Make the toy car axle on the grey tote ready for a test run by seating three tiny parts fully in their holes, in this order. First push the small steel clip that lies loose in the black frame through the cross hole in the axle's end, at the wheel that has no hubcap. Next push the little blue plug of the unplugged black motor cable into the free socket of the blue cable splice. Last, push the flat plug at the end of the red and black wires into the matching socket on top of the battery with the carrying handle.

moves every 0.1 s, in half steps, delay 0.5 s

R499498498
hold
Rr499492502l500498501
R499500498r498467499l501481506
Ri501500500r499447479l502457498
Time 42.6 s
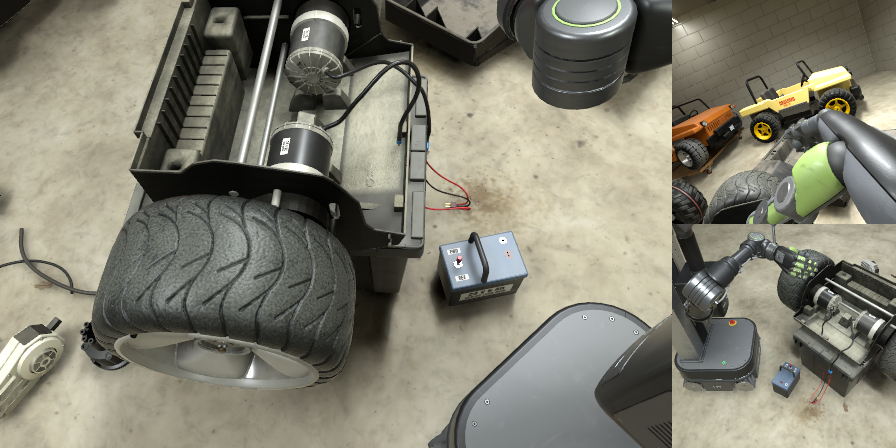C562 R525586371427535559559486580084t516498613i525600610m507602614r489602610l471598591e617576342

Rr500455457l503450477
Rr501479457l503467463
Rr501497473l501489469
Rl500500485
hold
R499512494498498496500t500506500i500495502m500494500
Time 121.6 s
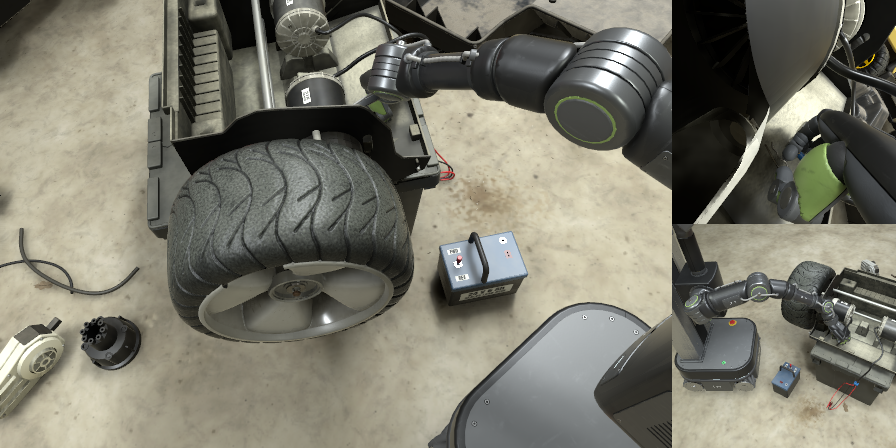C562 R506692405512599496473508596003t519536596i522561596m507550563r488546558l475544553e562608338

hold
Rt501504498l500500501
R500496500m500500501
R500490500
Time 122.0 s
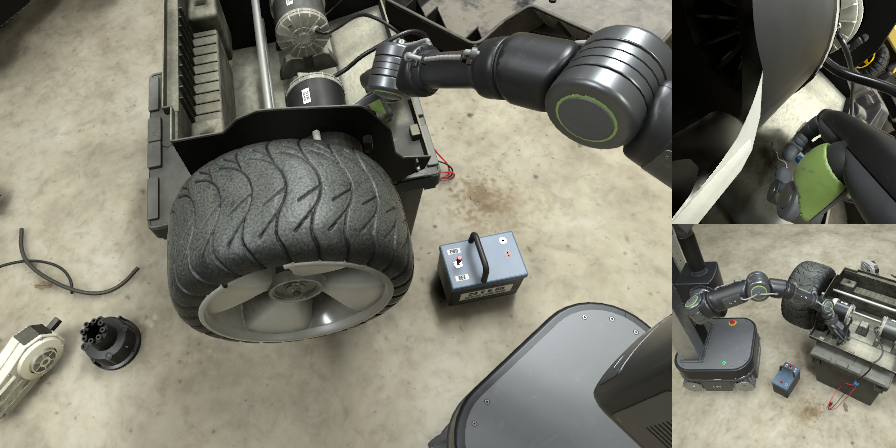C562 R506691405512599496473508596003t519536597i522560596m507550563r488547557l475545552e562607338

R500482500
R504478498
R505476497
R509474495
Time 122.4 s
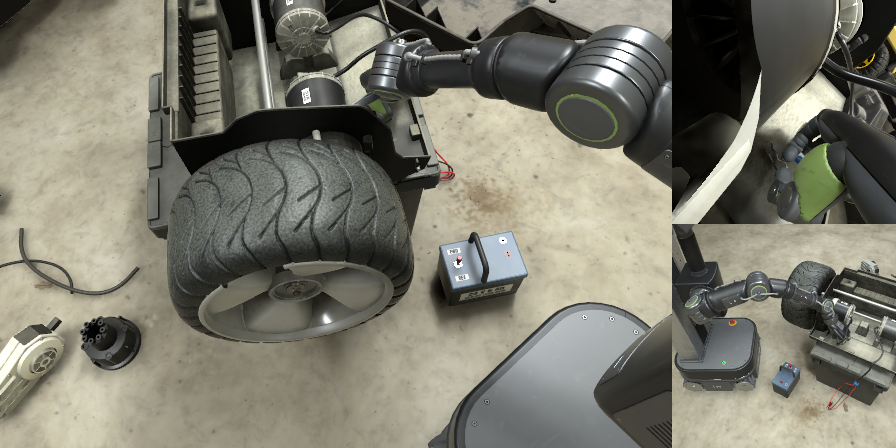C562 R506691405512599496473508596003t518536597i522560596m507550563r488547557l475545552e562607338

R512474496r500500501
R510482497t500504499i500499500m500500501
Rr500500502l500499501
R502498499
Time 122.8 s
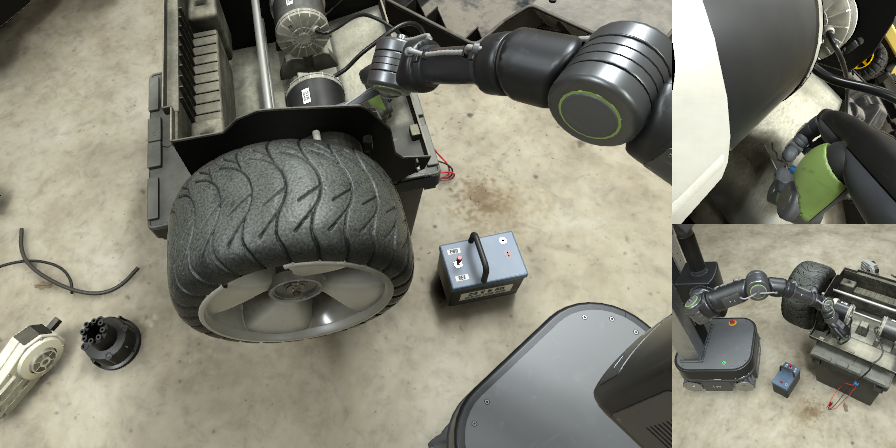C562 R506688405512599496473507596003t519536597i522559595m507550564r488547557l474545553e563604337

Ri500498499m500500501
hold
hold
hold
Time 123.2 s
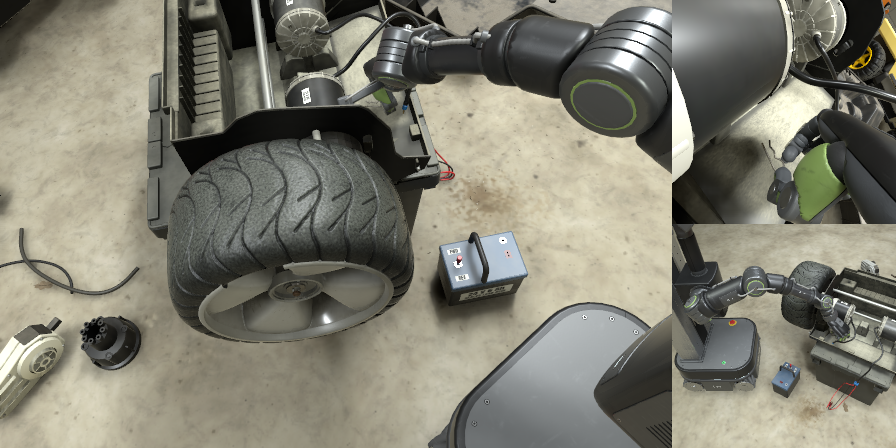C562 R508684404512599496473507596002t518536598i522559596m507550564r488547557l474545553e564601336

R502486499
R504474500
R508466498
R509466495
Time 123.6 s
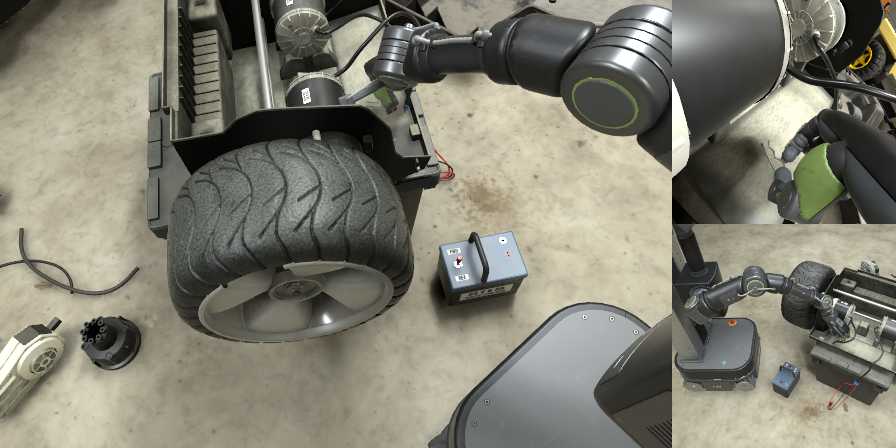C562 R508684404512599496473508596002t518536598i522559596m507550565r488547559l474544554e564601336

R506476495
hold
R502498499499500498500
hold
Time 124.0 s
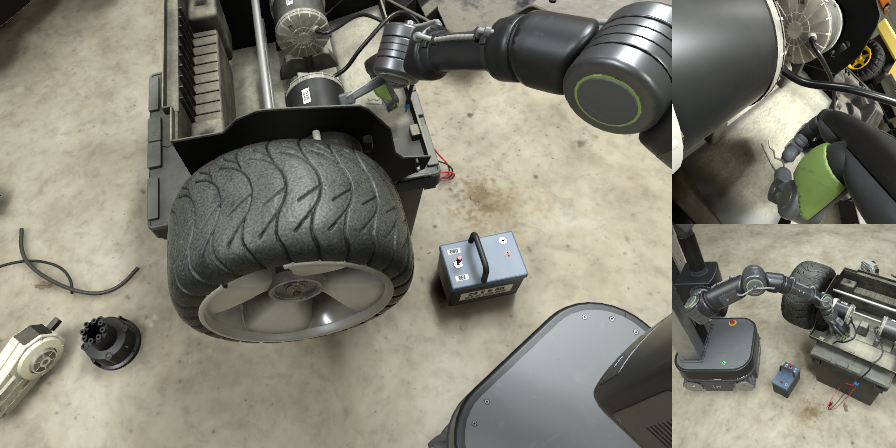C562 R509681404512599496473507596002t518536598i522559596m507550565r488547559l474544554e565598336

hold
hold
hold
Re506500508
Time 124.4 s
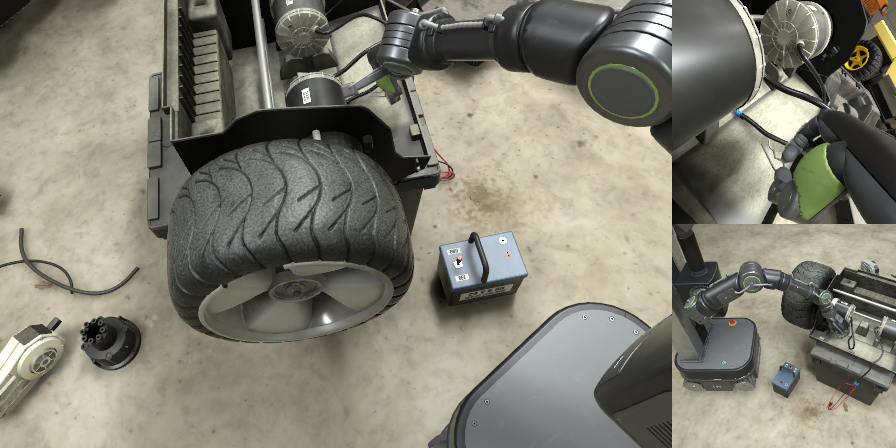C562 R510677404512599496473507596002t518536598i522559596m507550565r488547559l474544554e566596335

Re517500520
Re527502531
R499498498e531504536
Re531508536
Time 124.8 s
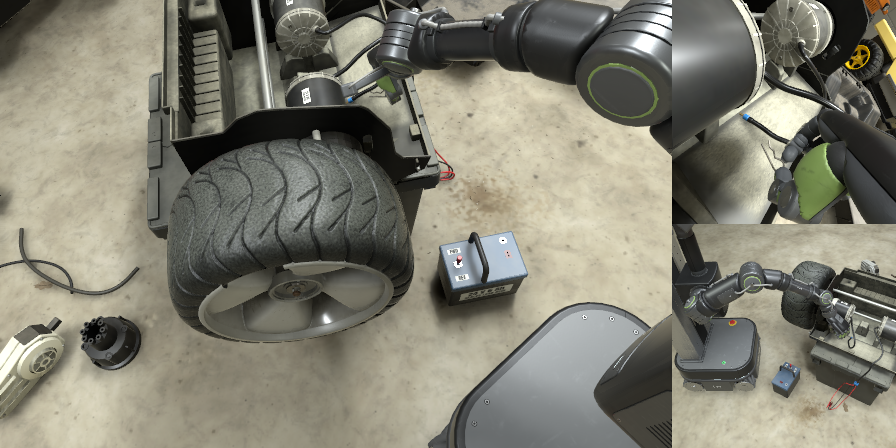C562 R510678404513599495473508596002t518536598i522559596m507550565r488547559l474544554e566596335

Re531512536
Re531516536
Re531520536
Re531526534
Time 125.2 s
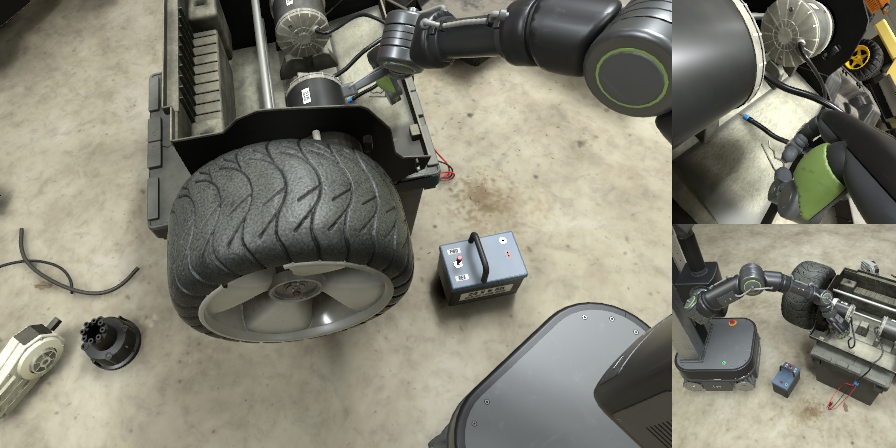C562 R510677404513599495473508596002t518536598i522559596m507550565r488547559l474544554e570596341

Re531530534
Re530534532
R504486503
R513468507
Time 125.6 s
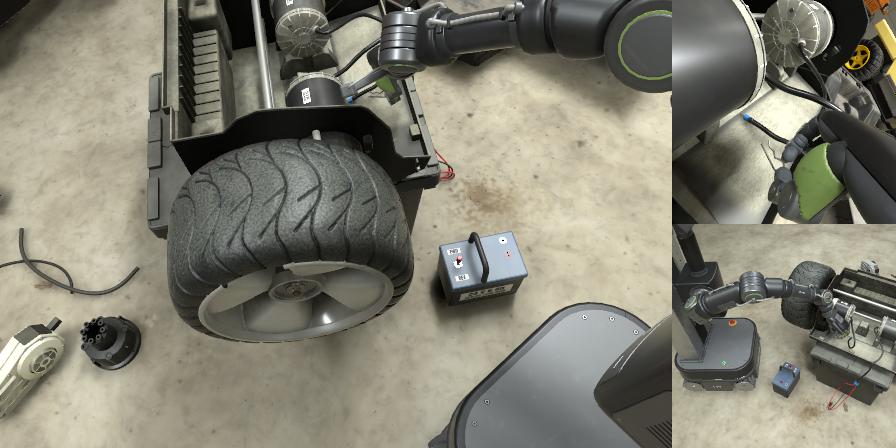C562 R510678404513599495473508596002t518536598i522559596m507550565r488547559l474544554e576599348

R519446506505496497500
R522432500511490495500
R521428487517482489500
R518432478521478485500e529452487
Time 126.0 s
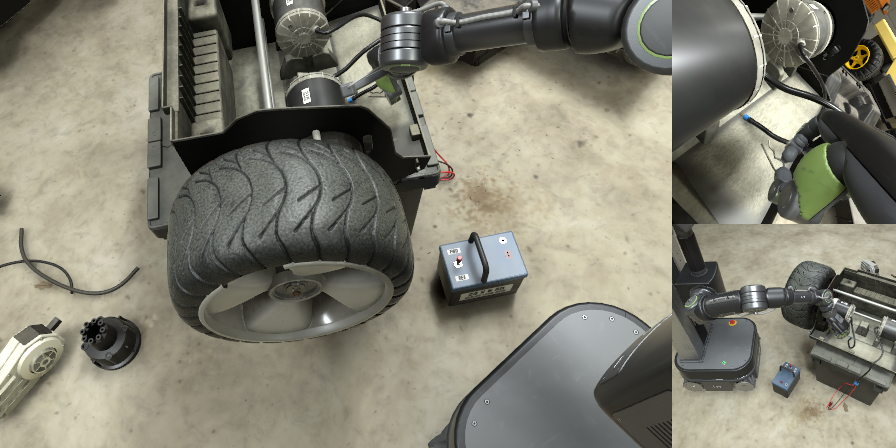C562 R510677404513599495473508596002t518536598i522559596m507550565r488547559l474544554e582604353

R517438471525476483500e526456485
R515440472527474482500
R516438470527474482500
R515440468527474482500
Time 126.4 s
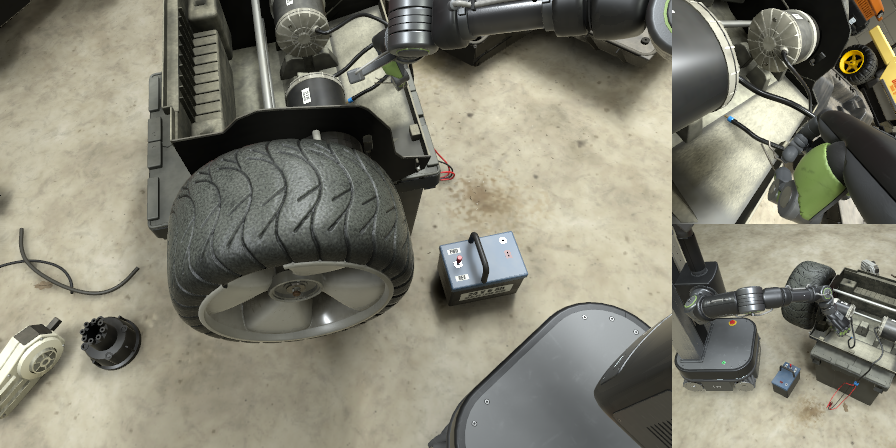C562 R514667405515599501469504595002t518536598i522559596m507550565r488547559l474544554e587596352

R512444462525474483500
R508450458524476481500
R502456450526476480500e512468471
R498462443527474482500e511474477
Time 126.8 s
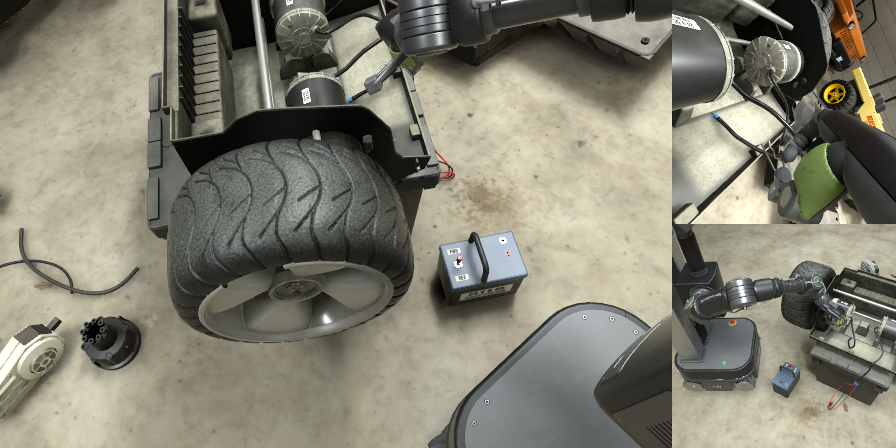C562 R517654400524595521453492588002t518536598i522559596m507550565r488547559l474544554e592587349

R493466434527474482500e507478479
R491472428525474483500e500478473
R486476424525476483500e492476466
R486478424527476482500e487476462
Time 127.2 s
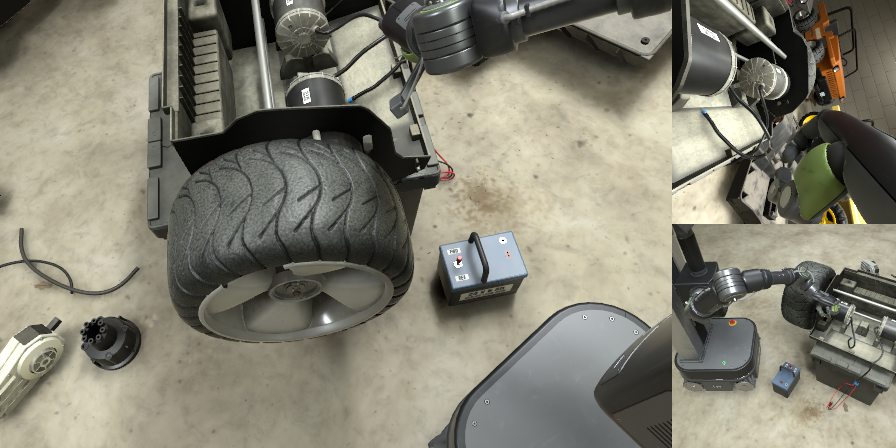C562 R520643393530586542437484576002t518536598i522559596m507550565r488547559l474544554e596579343

R485478422527476482500
R487480421525474483500
R487478421525474483500
R487478421527474482500
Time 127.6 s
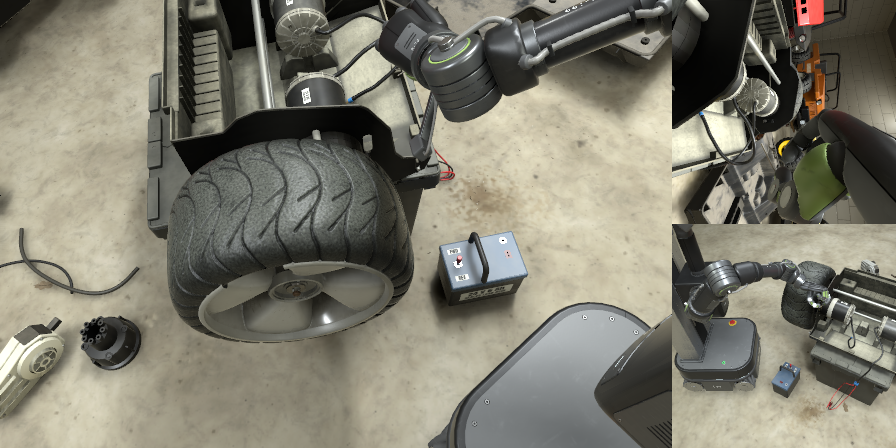C562 R518637381530572562422480560002t518536598i522559596m507550565r488547559l474544554e597575337

R485480422527474482500e488490472
R488480423527474482500e489502496
R487480426525476483500e488508508
R487478426525476483500e488502495
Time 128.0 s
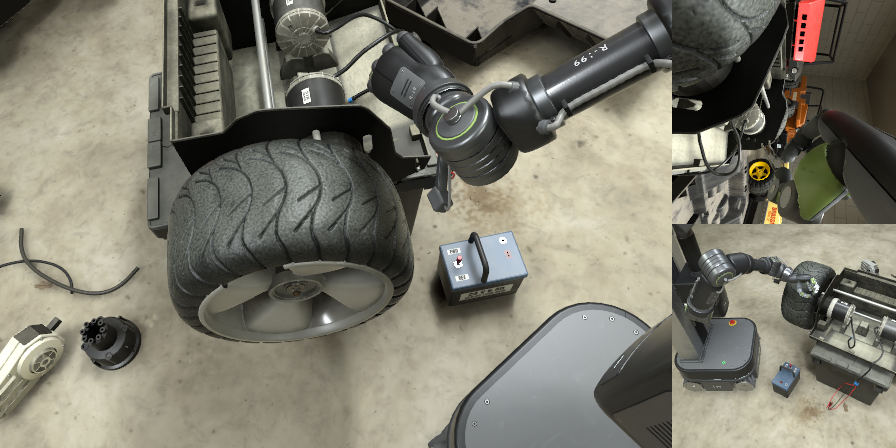C562 R515632366525556579411481542002t518536598i522559596m507550565r488547559l474544554e594570329

R486480424525474483500t501504497i501497499e487500487
R488480423527474482500t501504498e486500489
R487480426527476482500e486498485
R485480427527476482500i500498499e482502491
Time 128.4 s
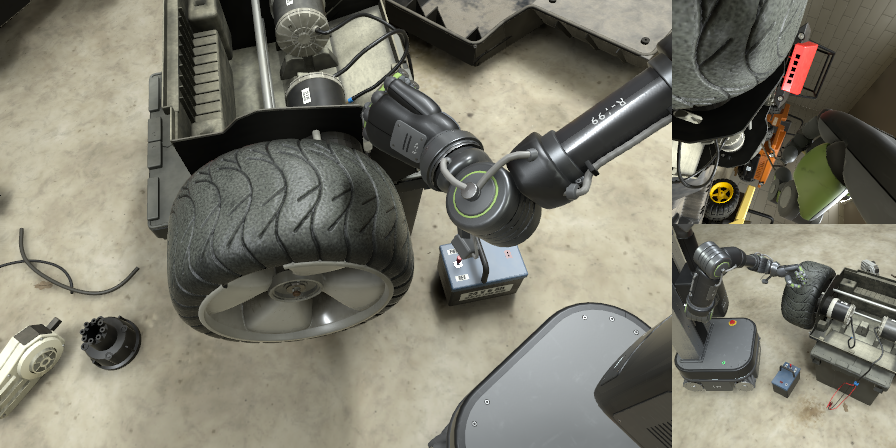C562 R513628351515537592403486522002t518536598i522559596m507550565r488547559l474544554e592569326

R477480429525474483500e481504489
R470480432525474483500e482500482
R459482438525474483500e480498470
R450482440528474484500e478498466
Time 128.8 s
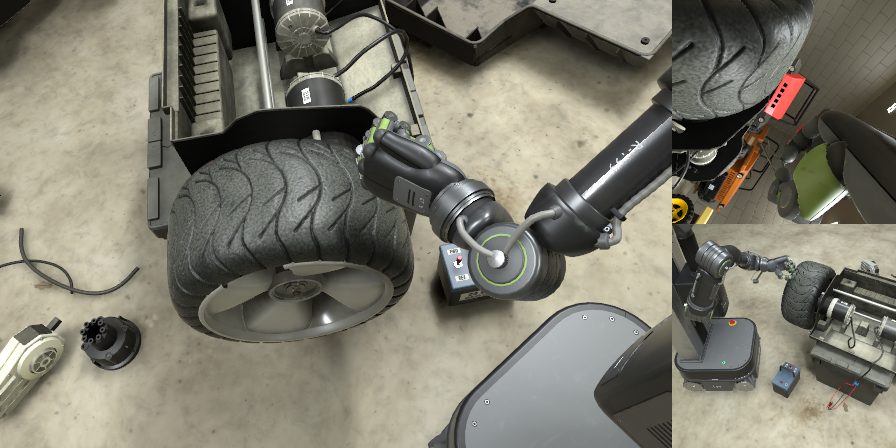C562 R510623336502519598400496503002t518536598i523559596m507550565r488547559l474544554e589569323

R438484444527474482500t501505497e475502468
R429484448527474482500e470508477
R424484451525474483500i500498499m500500499r500500499e463520494
R422484452525472483500t501506496i500497499l500501499e462522497
